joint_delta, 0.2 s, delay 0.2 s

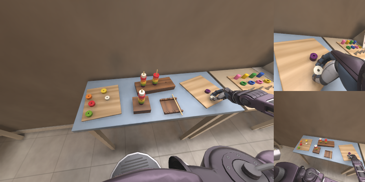R joints 65 105 -93 97 71 -22 65, 366 -559 886, 29 25 -93, 65 -76 0, 23, tips 13 21 104, 20 55 105, 5 58 105, -8 34 52, -18 34 47. Torso joints 634. Base. Camera 126 -20 1352, 64 -13 -76, -20 -98 0

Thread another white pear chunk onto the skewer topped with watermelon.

R504512544527510446488485t500504499i500498499m500499500r500501499l501500500 B500500500
